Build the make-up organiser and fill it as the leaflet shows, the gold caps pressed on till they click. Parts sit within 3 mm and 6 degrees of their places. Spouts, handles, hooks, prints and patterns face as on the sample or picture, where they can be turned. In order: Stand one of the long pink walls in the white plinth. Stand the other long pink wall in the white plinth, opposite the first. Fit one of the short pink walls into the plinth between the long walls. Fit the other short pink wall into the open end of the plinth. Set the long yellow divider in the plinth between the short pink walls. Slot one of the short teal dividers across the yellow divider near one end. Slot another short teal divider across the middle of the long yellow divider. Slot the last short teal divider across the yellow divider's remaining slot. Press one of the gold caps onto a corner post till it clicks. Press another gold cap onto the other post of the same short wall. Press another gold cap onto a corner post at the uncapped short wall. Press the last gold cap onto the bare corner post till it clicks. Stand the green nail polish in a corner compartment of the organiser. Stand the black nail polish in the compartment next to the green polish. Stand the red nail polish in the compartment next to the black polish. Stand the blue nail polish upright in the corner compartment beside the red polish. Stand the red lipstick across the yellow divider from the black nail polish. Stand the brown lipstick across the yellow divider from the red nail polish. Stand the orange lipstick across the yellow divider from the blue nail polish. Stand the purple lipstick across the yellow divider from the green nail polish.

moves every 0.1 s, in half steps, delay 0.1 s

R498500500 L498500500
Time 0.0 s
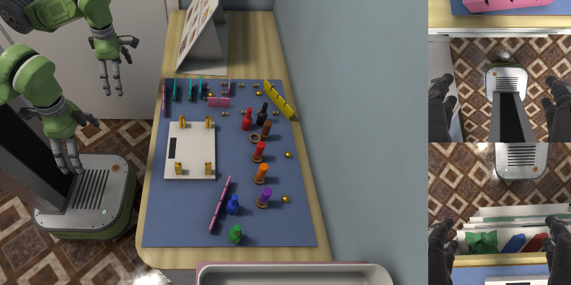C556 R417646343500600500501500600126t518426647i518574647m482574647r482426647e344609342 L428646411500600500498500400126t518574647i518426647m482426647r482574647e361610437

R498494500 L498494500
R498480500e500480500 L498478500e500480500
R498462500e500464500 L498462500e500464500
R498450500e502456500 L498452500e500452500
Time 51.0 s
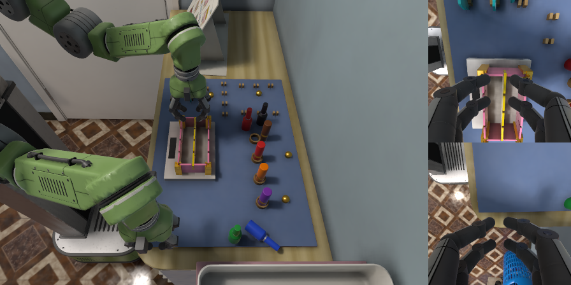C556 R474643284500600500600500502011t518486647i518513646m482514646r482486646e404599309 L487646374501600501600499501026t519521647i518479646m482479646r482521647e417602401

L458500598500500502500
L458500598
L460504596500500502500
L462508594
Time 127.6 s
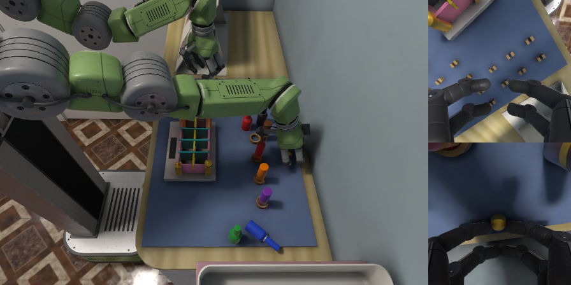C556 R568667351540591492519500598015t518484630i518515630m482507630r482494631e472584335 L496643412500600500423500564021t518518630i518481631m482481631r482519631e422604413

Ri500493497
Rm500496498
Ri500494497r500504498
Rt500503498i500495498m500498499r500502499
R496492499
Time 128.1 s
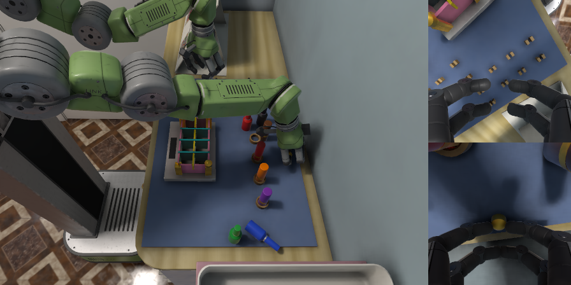C556 R568667351540591492519500598015t518484631i518515631m482507629r482495630e472584335 L496643412500600500423500564021t518518630i518481631m482481631r482519631e422604413

R496482499t500503499
R494460497
R487432496
R473412493
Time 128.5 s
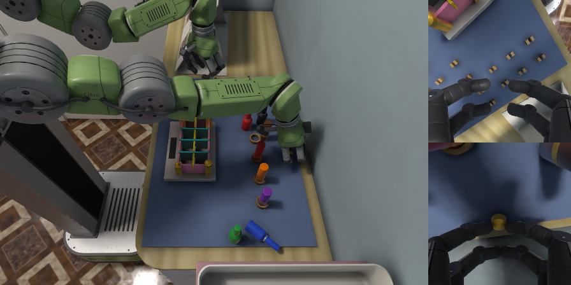C556 R568663351540591492519500598015t518484631i518515631m482507630r482494630e470587334 L496643412500600500423500564021t518518630i518481631m482481631r482519631e422604413

R450408488
R425424484t500504498m500497499r500503499
R407450480i500494498r500504499e423554480
R396476477i500494497m500496498r500504498e418558478
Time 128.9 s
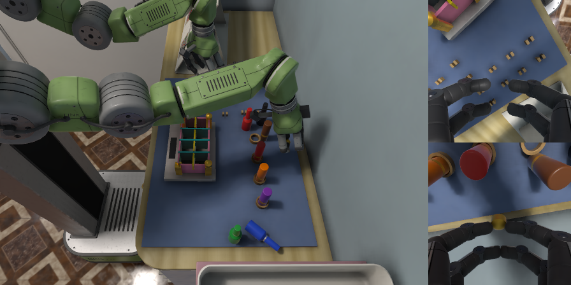C556 R558646349540591492519500598014t518484631i518515631m482507630r482494630e459595331 L496643412500600500423500564021t518518630i518481631m482481631r482519631e422604413

R392492476500498502500t501505498i500493497r500505498
R392500476
R392502476t500505497
R394502476
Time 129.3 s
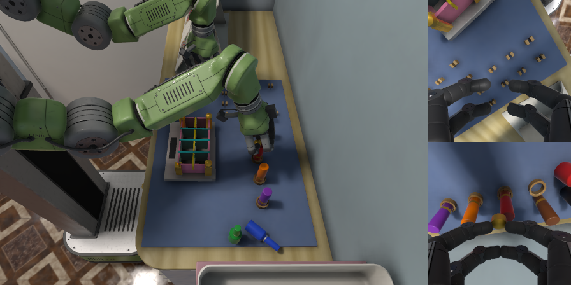C556 R536643344541591493518500598014t519485631i518515631m482507630r482495630e440607326 L496643412500600500423500564021t518518630i518481631m482481631r482519631e422604413

R392502476
R392502476498500502500
R392502476
R394502478
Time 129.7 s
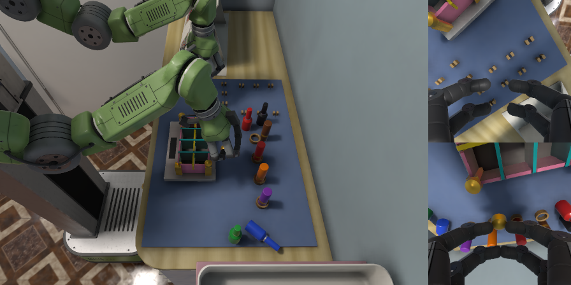C556 R511642339541591493517500598014t518485631i518515632m482507630r482495630e415613319 L496643412500600500423500564021t518518630i518481631m482481631r482519631e422604413

R394502478
R405508480500500502500
R423520484
R446526489
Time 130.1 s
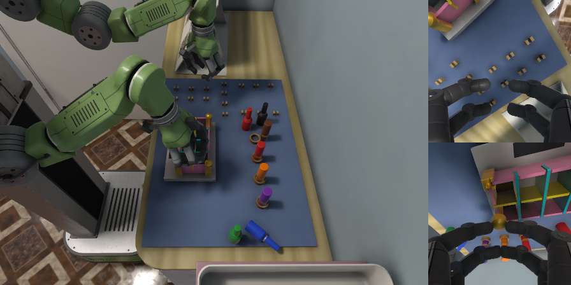C556 R491643334540591493517500599014t518485631i518515632m482507630r482495630e396614312 L496643412500600500423500564021t518518630i518481631m482481631r482519631e423604413

R471524492t500504498i500494497r500503498
R490518497t500503498i500495497m500498499r500502498
hold
R498502500
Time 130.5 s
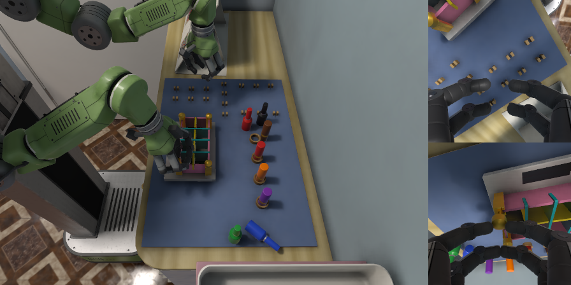C556 R486648333540591493517500598014t518485631i518515631m482507630r482495630e392614311 L496643412500600500423500564021t518518630i518481631m482481631r482519631e423604413

hold
hold
hold
hold
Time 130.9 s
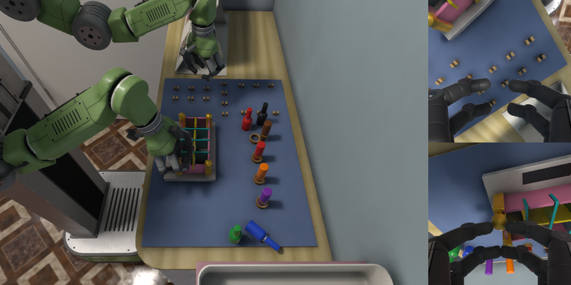C556 R485648333540591493517500598014t518485631i518515631m482507630r482495630e392614311 L496643412500600500423500564021t518518630i518481631m482481631r482519631e423604413

R500500502
R502500502
hold
hold
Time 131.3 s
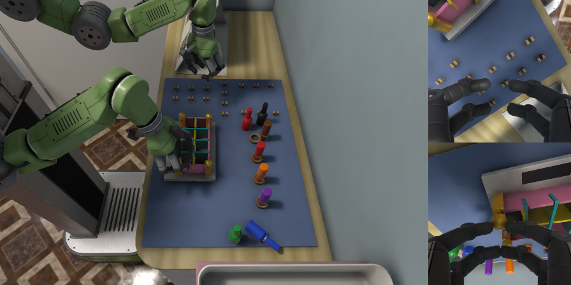C556 R486648333540591493517500598014t518485631i518515631m482507630r482495630e393614311 L496643412500600500423500564021t518518630i518481631m482481631r482519631e423604413

hold
R496502499500500502500
R496506499501500504500
R498508498501500504500
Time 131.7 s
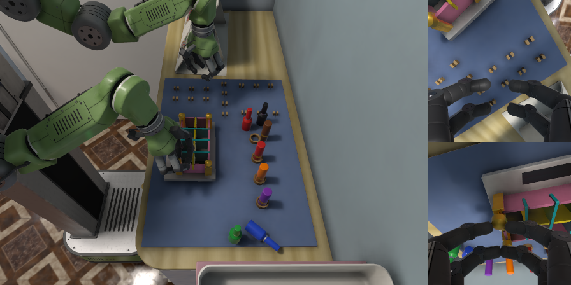C556 R486649333538592493517500598014t518485631i518515631m482507630r482495630e393614311 L496643412500600500423500564021t518518630i518481631m482481631r482519631e423604413

R498508500
R498510500
R498510500
hold
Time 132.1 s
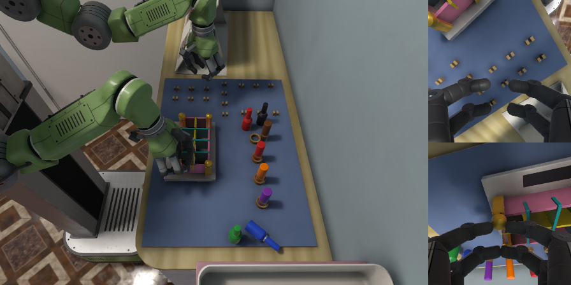C556 R486651333537592493517500599014t518485631i518515631m482507630r482495630e393614311 L496643412500600500423500564021t518518630i518481631m482481631r482519631e423604413

hold
R498506498t500504498i500493497m500496498r500504498
R498510500t500508496i500487494m500490495r500510495
R498516500t500513493i500480489m500484489r500516489
R498522498t501518489i500474483m500478483r500522483
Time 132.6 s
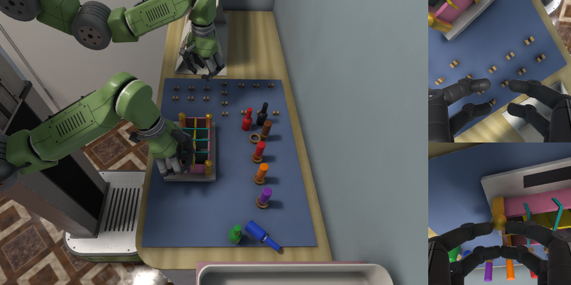C556 R486651333538592493517500598015t518485630i518515630m482507630r482495630e393614311 L496643412500600500423500564021t518518630i518481631m482481631r482519631e423604413

R498530498t501519488i500472481m500476481r500524480
R498536498m500476480
R496538499
R494538499m500476481
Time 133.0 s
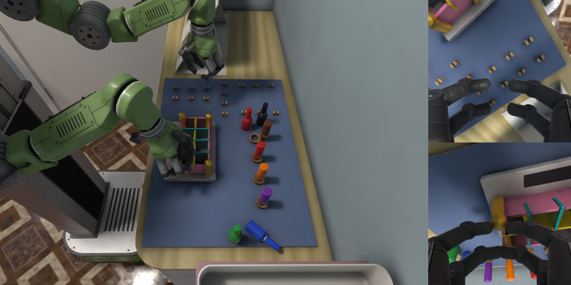C556 R486652333538592494517500599015t519484629i518516629m482506629r482496629e393615311 L495643412500600500423500564021t518518630i518481631m482481631r482519631e423604413

R494532499
R494522499
R494510499
R494500499e496506499
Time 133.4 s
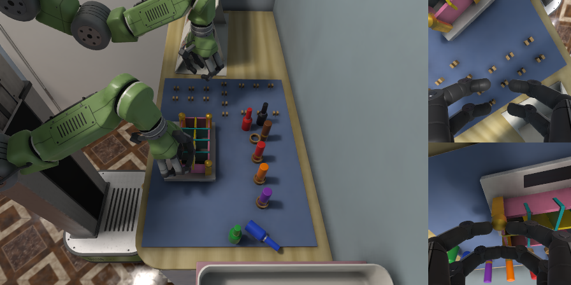C556 R486652333537593494517500599015t519484629i518516629m482506629r482496629e393615311 L495643412500600500423500564021t518518630i518481631m482481631r482519631e423605413

R494498499
hold
hold
Rt499519487i500471479
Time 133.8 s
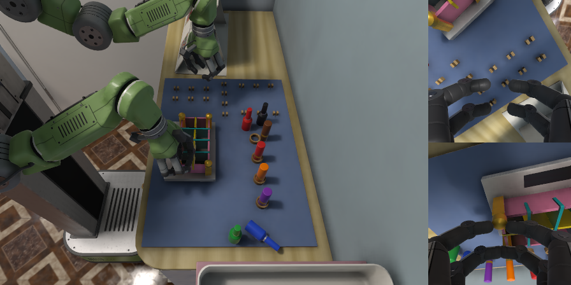C556 R486651333537593493517500599015t520485631i518516631m482506629r482496629e393615311 L496643412500600500423500564021t518518630i518481631m482481631r482519631e423605413

R498498500
hold
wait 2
R498500500t499516489i500474482m500479484r500520484
R496502501t499507496i500488494m500490494r500510494
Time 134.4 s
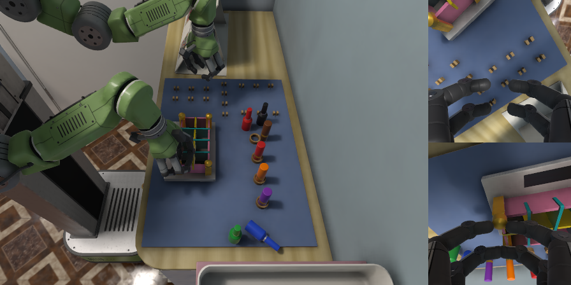C556 R486651333538592493517500598014t520486631i518516631m482506629r482496629e393615311 L496643412500600500423500564021t518518630i518481631m482481631r482519631e423605413

Rt500499500i500500501m500501500r500499500
R498502500500498500500i500501500m500502500r500498500
Rt500498500i500502500m500503500r500497500
R498500500500500500500t500497500i500503500m500503500r500497500
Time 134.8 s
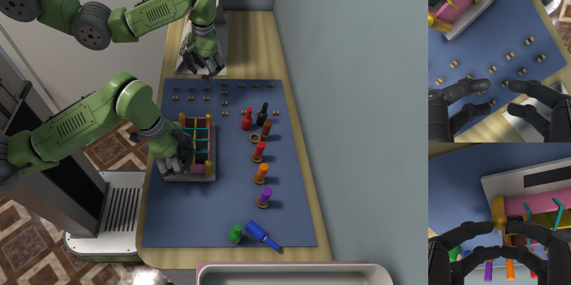C556 R486651333538592493517500599015t519485631i518516631m482508630r482494630e393615311 L496643412500600500423500564021t518518630i518481631m482481631r482519631e423605413

R498484498t500495500i500506500m500505500r500495500
R498468498m500509501r500488501
R498458500t500499500i500502500
R498462500t499501500i500499499m500506500
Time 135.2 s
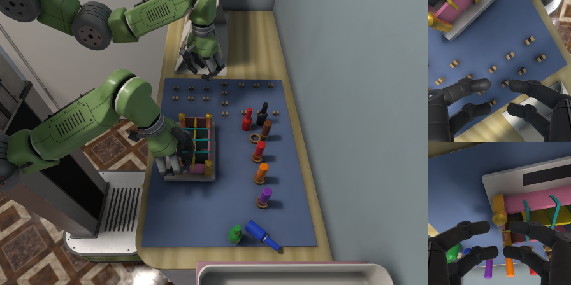C556 R486647333538592493517500599025t519480631i518521631m482515630r482486630e394614312 L496643412500600500423500564021t518518630i518481631m482481631r482519631e423605413

R498476500i500498499m500502500r500498500
Ri500498499
hold
hold
